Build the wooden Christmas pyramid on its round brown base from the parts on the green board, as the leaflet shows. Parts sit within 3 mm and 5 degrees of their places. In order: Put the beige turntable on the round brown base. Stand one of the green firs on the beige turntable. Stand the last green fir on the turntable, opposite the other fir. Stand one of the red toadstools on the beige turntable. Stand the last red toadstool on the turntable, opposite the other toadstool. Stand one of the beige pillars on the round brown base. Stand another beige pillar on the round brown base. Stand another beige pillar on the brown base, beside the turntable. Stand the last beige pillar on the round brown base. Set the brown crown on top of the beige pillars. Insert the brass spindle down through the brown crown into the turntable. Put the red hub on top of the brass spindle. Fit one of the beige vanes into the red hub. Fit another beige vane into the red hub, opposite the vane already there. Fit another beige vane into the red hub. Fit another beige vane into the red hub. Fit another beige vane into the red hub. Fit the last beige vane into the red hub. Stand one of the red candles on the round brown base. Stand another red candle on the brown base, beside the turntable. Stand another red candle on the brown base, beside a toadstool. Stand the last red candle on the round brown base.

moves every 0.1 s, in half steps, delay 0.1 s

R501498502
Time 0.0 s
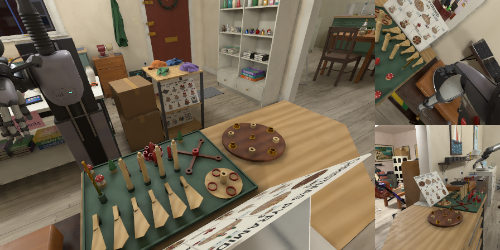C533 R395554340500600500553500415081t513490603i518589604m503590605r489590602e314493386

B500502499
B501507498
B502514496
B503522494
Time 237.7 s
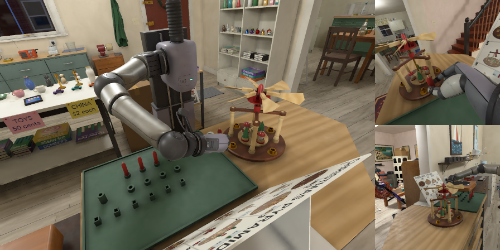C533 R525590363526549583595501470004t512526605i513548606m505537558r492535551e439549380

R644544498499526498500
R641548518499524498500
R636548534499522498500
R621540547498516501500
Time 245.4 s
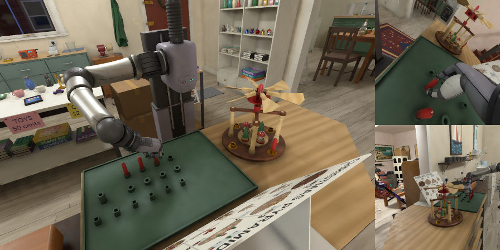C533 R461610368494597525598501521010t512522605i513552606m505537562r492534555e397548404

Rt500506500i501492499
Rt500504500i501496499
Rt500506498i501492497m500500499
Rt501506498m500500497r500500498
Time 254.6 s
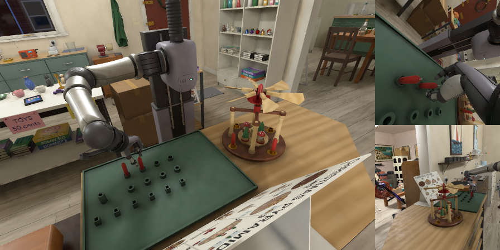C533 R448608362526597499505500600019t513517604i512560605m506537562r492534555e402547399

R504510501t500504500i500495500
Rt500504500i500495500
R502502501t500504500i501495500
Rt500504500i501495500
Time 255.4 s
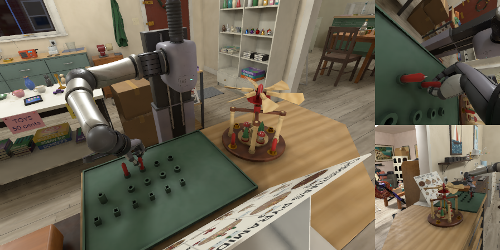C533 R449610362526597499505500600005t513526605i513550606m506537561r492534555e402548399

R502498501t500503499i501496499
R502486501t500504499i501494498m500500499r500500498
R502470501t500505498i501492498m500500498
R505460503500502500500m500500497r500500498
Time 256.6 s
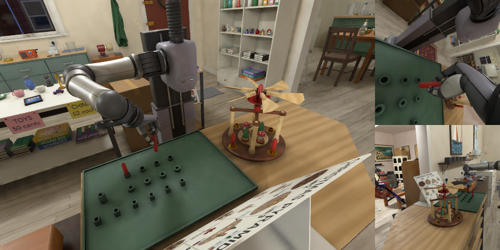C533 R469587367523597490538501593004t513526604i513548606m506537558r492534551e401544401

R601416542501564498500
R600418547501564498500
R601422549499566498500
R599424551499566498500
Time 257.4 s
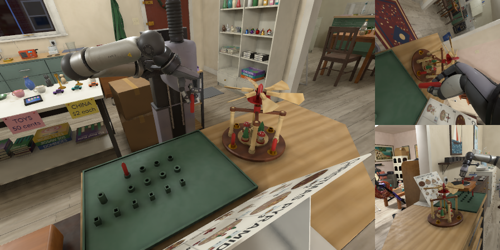C533 R502560384509596476592501539004t513526604i513548606m506537558r492534551e407532397

R598440581499562498500
R597448592499558498500
R594458603499556498500
R589474613499552498500e616382530
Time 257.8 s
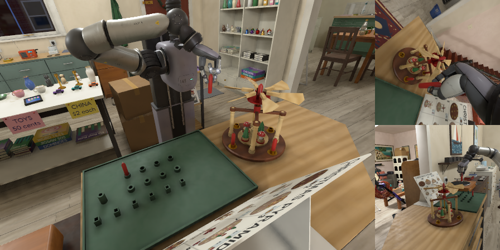C533 R519550399501596473600501505004t513526604i513548606m506537558r492534551e422512396

R581494622501548498500e623388546
R572520626501544498500e629400559
R562546627501540498500e633412574
R551578618500536500500e638432581
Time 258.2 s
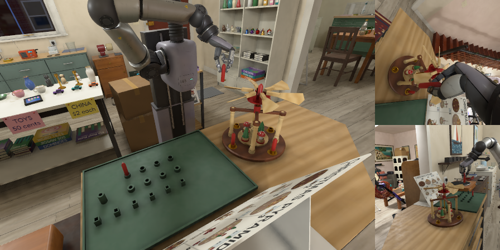C533 R531552420494596473598500478004t512526604i513548606m506537558r492534551e444494406

R542604602500534500500e641452585
R535626575500530500500e642476576
R531640547499526498500e643500565
R531646512501522498500e635524547
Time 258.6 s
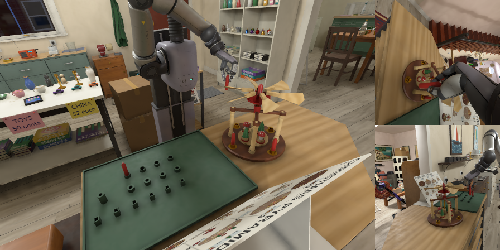C533 R538572435488596474592500460004t512526604i513548606m506537558r492534551e470488419

R532642480502518499500e621542526
R533624450502512499500e595550502
R532602434e571552485
R526572434
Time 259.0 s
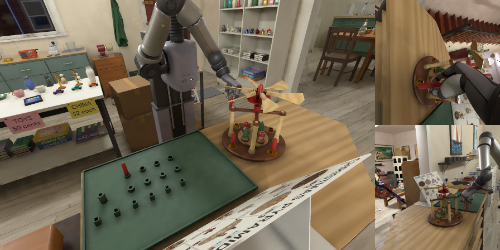C533 R544595429486596476588501452004t512526604i513548606m506537558r492534551e488496422

R520548444t502506499i501495499r500501499
R514528458
R510518472
R505508484
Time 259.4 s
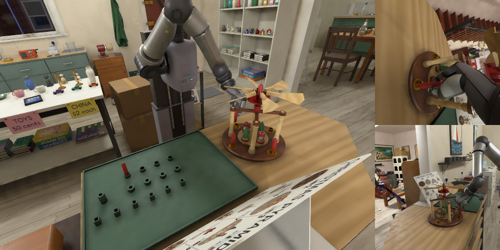C533 R547602421486596476588501452004t514526605i513549606m506537558r492535551e492500418

hold
hold
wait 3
R502502501499500498500
R502504501499500496500
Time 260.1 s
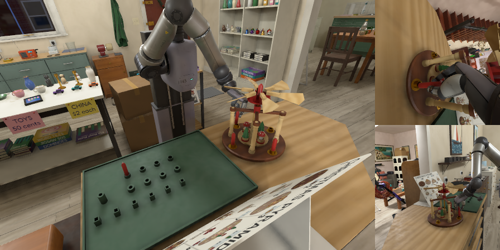C533 R547602420487596476588500452004t514527605i513549606m506537558r492535551e492501418

R502508501e505510490
R502510499e503514482
R500512500e503520476
R500514500e504520478
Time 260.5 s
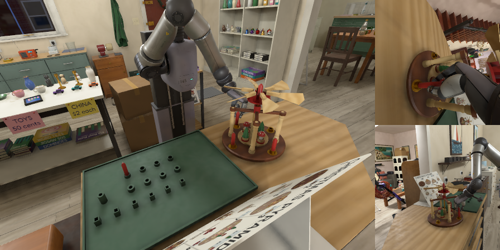C533 R547604420488596476588499452004t514527605i513549606m506537558r492535551e493503416

R501514502e505518484
R501514502
R501512502t500505499i501494498
R500508500
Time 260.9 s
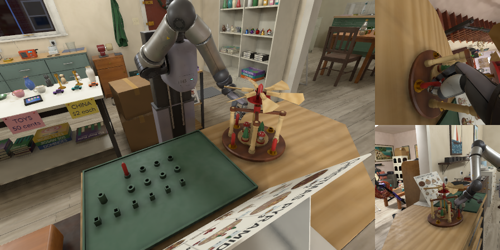C533 R547606420488596475588499452004t514527605i513549606m506537558r492535551e494506414

hold
R498502501
hold
hold
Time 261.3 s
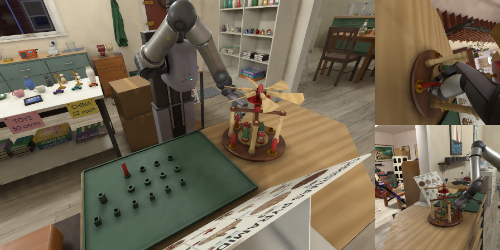C533 R547607420488596475588499452004t513526605i514548606m506537558r492535551e494506413

hold
Rt500504499i500496499
Rt500501500i500499500
Rt500499500i500501500
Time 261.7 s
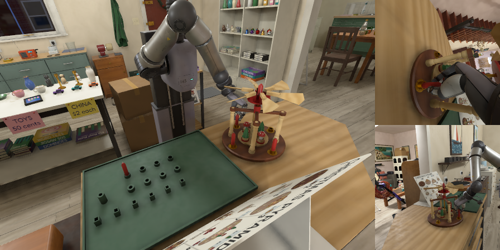C533 R547607420488596475588499452004t513526605i513549606m506537558r492535551e494506413

Rt500498500i500502500
Rt500496500i500503500
Rt501495500i500504500
Rt500489499i499513499m500500502r500499502
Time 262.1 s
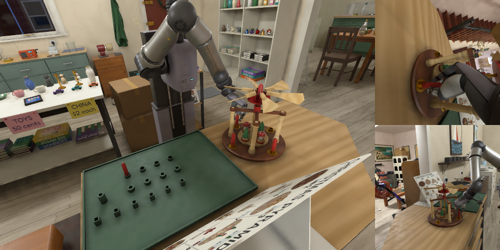C533 R547607420488596475588499452010t513522605i513552606m506537558r492535551e494506413

Rt500487499i499516499m500499503r500499503
Rt500491499r500499504
Rm500500502
Rt500499500m499500502r500500502
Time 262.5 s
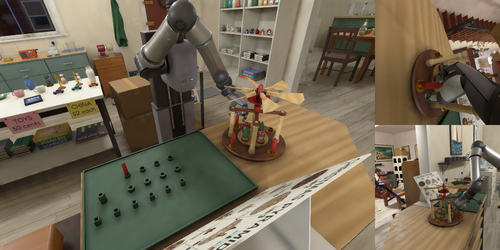C533 R547607420488596475588499452028t513511604i512567605m506536560r492534554e494506413

Rm499500503
R501498504m499501503
R503490516m500501503
R501480531
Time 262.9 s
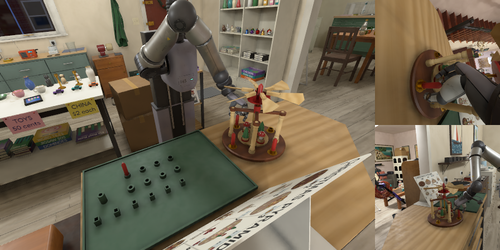C533 R547607421488596475588499452029t513511604i512568605m505537563r492534555e494506414

R497460553500504500500
R489442568500512500500m500500499
R470424574499528502500
R450414568497542503500
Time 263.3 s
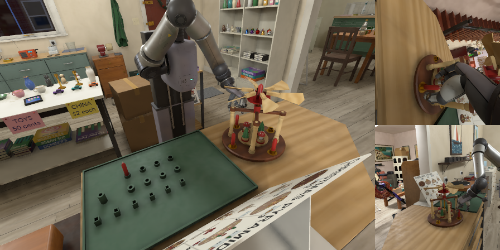C533 R546598431487596476585499447029t513511604i512568605m505537563r492534555e493501419

R429408549497556503500e464454532
R416408526497564505500e453458518
R407414497496570507500e442462503
R406422472496572507500e435466493
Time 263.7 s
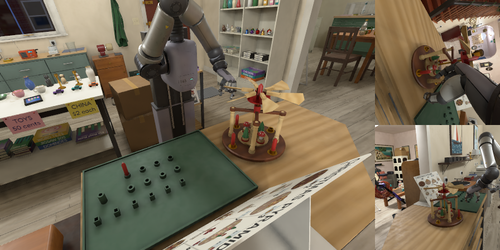C533 R532582437477595481561499420029t513511604i512568605m505537563r492534555e485493424

R406434447497572509500e430474482
R407446428497570511500e426480470
R409458408498566513500e424490463
R412470395498562515500e425498458
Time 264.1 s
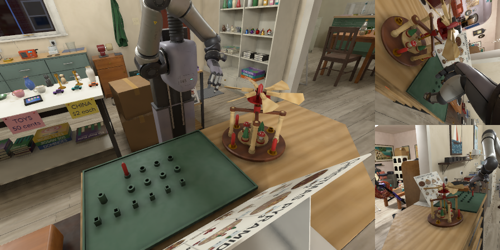C533 R516572427466594491523500403029t513511604i512568605m505537563r492534555e472489419

R414480382499556517500e425506454
R416490375499550517500e429512453
R416500369499542517500e430520450
R413510366501536516500e430526450
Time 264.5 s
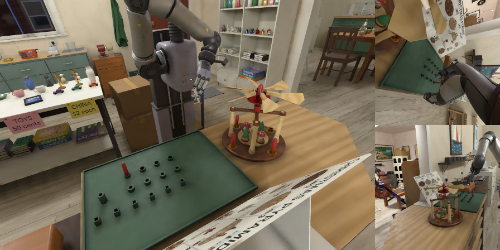C533 R501569406457590504492500400029t513511604i512568605m505537563r492534555e459490411

R411520364500528515500e429532451
R407530365501522510500e426534456
R403538368500512506500e419538460
R398546372e415542467
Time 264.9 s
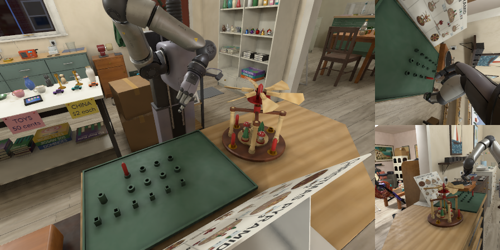C533 R485574383452587512478501402029t513511604i512568605m505537563r492534555e446496403

R392554380e412546472
R386562388e412550479
R380570403e414552484
R379576418e415554490
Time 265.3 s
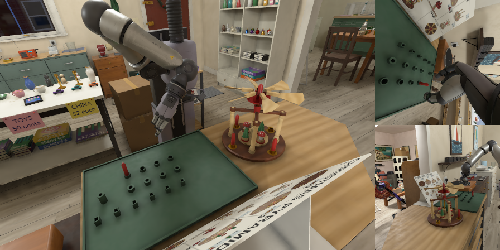C533 R466584364452587512477501403029t513511604i512568605m505537563r492534555e430504399

R383576439e424552496
R396574461e434548501
R418564479e451538503
R441552493e465530502
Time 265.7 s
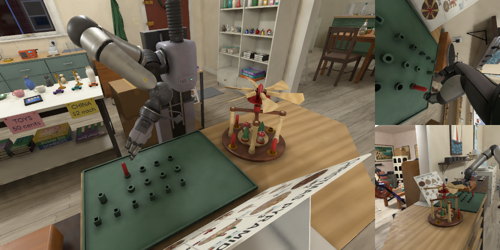C533 R447596355452587512478501403029t513511604i512568605m505537563r492534555e418512399

R464534498e479520500
R480524502
hold
hold
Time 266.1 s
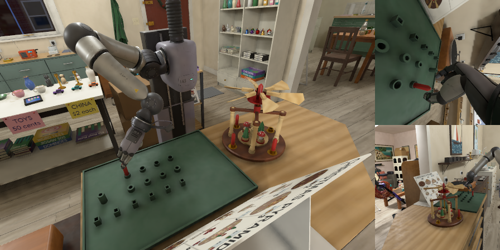C533 R442602355451587511478500402029t513511604i512568605m505537563r492534555e416515399

hold
hold
R494510502t500505500i500495500
R487522504
R483532505t500505500i500495500
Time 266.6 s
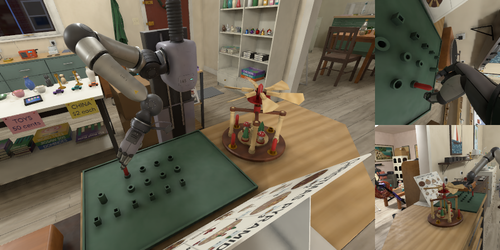C533 R441603355451587511478500402024t513514604i512565605m505537563r492534555e415516399

R481534506t500504500i500495500
R485530505t500504500i500495500
R487526504i500495500
R491516505t500503500i500495500
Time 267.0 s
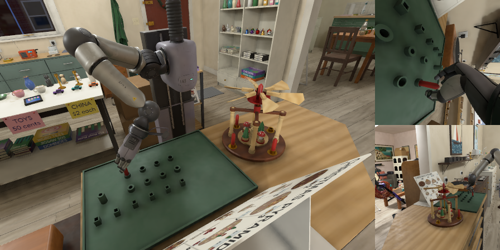C533 R438609356451587511478500402017t513518604i513560605m505537562r492534555e415518398

R495510504t500504500i500495500
Ri500495500
Rt500504500i500495500
Rt500504500i501495500
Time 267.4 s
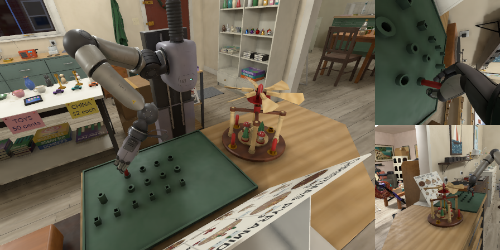C533 R437610356451587511478500402011t513522604i513554605m505537562r492534555e414519397

Rt500504500i501495500
Rt500504500i501495500
Rt500504500i500495500
Rt499500500i500498500
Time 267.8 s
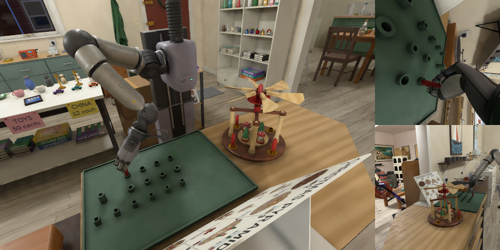C533 R437610356451587511478500402005t513525605i514550606m505537562r492534555e414519397

R502496501t500504499i500495498m500500499r500500499
R501484502m500500497r500500498
R502470501t501506498i501494498e490490514
R502460499i501495499m500500497r500500498e489486518
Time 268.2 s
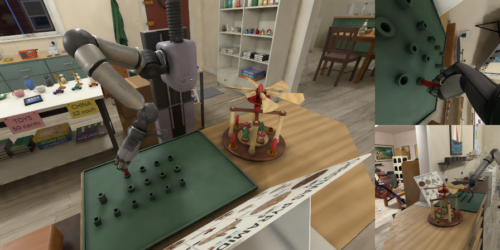C533 R437608356451587511478500402005t513525604i513548605m505537560r492534554e414518398

R508454498t500505499m500500497r500500498e491484517
R516446491e501476516
R530432481e512472511
R545414470e525466507
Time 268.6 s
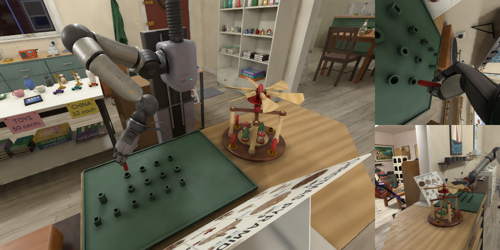C533 R439599354451587511478500402004t513526604i514548606m505537558r492534552e413514401

R559396459e535462506
R568382454e545458505
R569376452e549458504
R566368457e548458506
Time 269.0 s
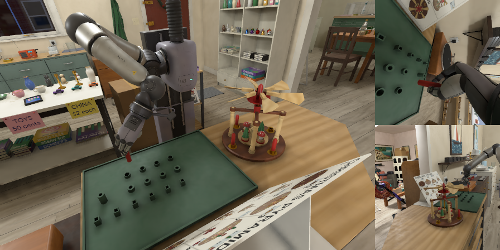C533 R450580346451587511478500403004t512526604i514548606m505537558r492534552e420507402

R557364462e545462509
R549360468e540464515
R541360475e538466516
R533374479e536470514
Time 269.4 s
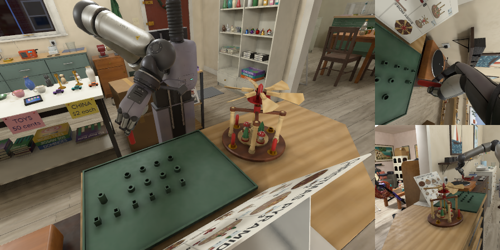C533 R459557340451587511478500403004t512526604i514548606m505537558r492534552e427500404

R528392483e535476510
R521420487e529484506
R516442491e524490503
R511462495e517494501
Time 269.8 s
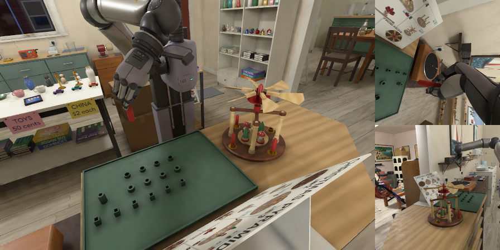C533 R463541337452587511478500402004t512526604i514548606m505537558r492534552e433497406

R510474497e512496498
hold
hold
hold
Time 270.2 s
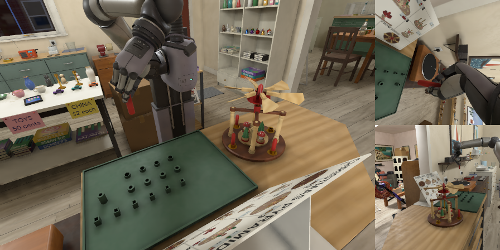C533 R464538337451587511478500402004t512526604i514548606m505537558r492534552e434496406

R501498502
B500504500
Rt501505499r500501499 B499511500
B498520500
B497528500
B497536500
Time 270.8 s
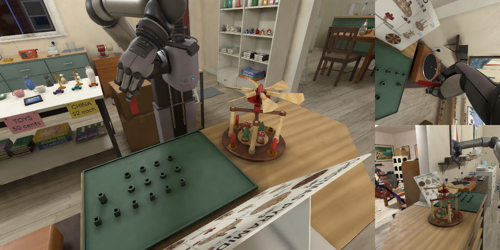C533 R468538339452587511478500402004t513526604i514548606m505537558r492535551e440496410

B497543500
B496549499
B495555499
B495561500
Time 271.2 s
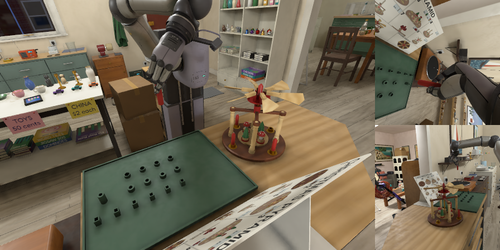C533 R484538349451587511478500403004t513526605i514548606m505537558r492535551e457496421

B495565500
B494569500
B494571499
B494575499
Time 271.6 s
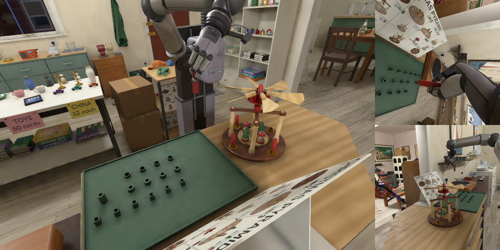C533 R505538363452587512478501403004t513526605i514548606m505537558r492535551e482496436

B494575500
B493575500
B493573499
B494570499
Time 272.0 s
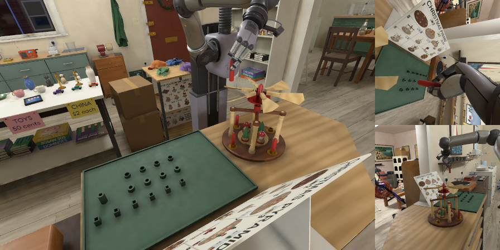C533 R535537382451586511478500403004t513526605i514548606m505537558r492535551e509495453

B495566500
B495563500
B495559500
B495553499
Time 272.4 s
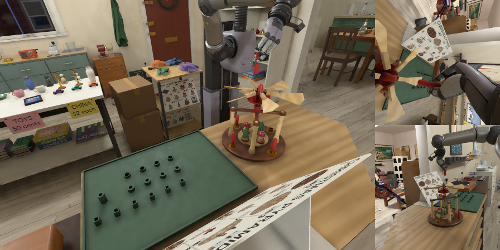C533 R557537396451587511477500403004t513526605i514548606m505537558r492535551e532495467

B496547500
B496540500
B497534500
B498529500
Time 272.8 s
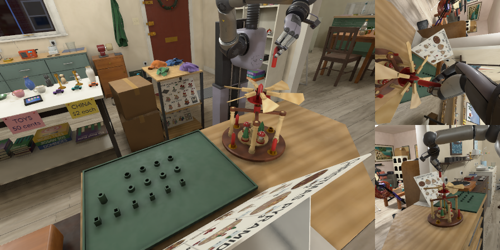C533 R574536406451586511477500403004t513526605i514548606m505537558r492535551e545496476

B499519500
B499508500
hold
hold
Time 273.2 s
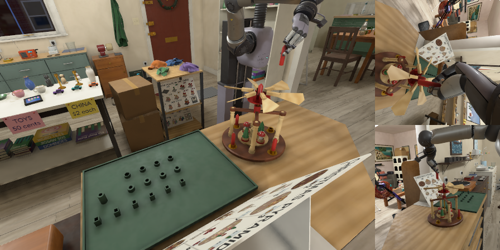C533 R578537409451587511477500403004t513526605i514548606m505537558r492535551e549496478

hold
hold
hold
hold
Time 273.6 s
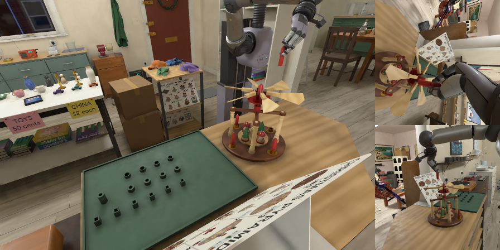C533 R578537409451587511477500403004t513526605i514548606m505537558r492535551e548496478

hold
R504516499
R510532493
R522554477
R535572462
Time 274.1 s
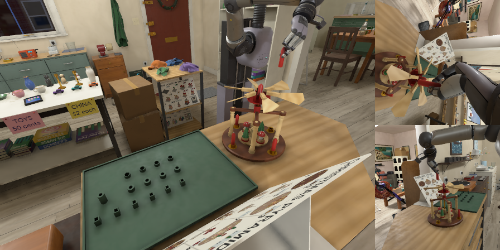C533 R579540408451587511477500403004t513526605i514548606m505537558r492535551e550497477

R549592449
R560610448e567546444
R563624460e567552444
R558634478500500500500e561554452
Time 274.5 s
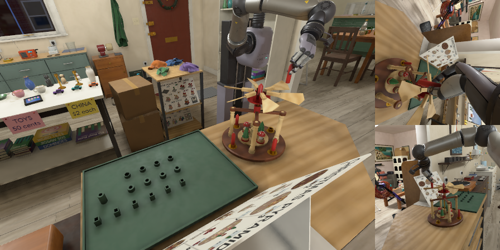C533 R587556399451586512477500403004t513526605i514548606m505537558r492535551e561504467

R545640505503498503500e547548463
R530642529504494505500e533542471
R506636548504490505500e507530481
R481626556501486502500
